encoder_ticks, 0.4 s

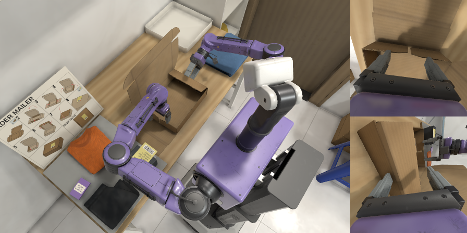R joints 64 70 101 83 -6 -91 18, 488 -287 864, -7 88 -47, -3 47 88, 94. L joints 94 16 77 93 -59 -93 18, 462 -14 837, 1 0 -100, 100 7 1, 91. Torso joints 685. Base. Camera 50 340 1867, 30 -34 -89, -77 -64 -1
2773,2850,3197,2989,1982,1007,2252,94,3118,2226,2921,3103,1373,992,2254,91,685,0,0,2048

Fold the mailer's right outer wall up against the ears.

2802,2847,3173,3017,1872,1052,2280,67,3102,2226,2916,3095,1360,1003,2244,94,684,0,0,2048
